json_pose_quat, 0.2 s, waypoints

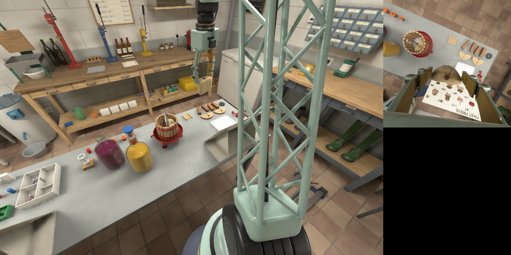R 717 -299 1215, 0 -2 -100, 24 -97 2, 100. Camera 51 169 1588, 62 -36 -70, -50 -86 0
{"arm": {"position": [0.717, -0.299, 1.215], "rotation": [0.010, 0.993, 0.121, -0.002], "gripper": 0.100}}

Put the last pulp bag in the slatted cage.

{"arm": {"position": [0.727, -0.250, 1.220], "rotation": [0.003, 0.979, 0.203, -0.001], "gripper": 0.085}}
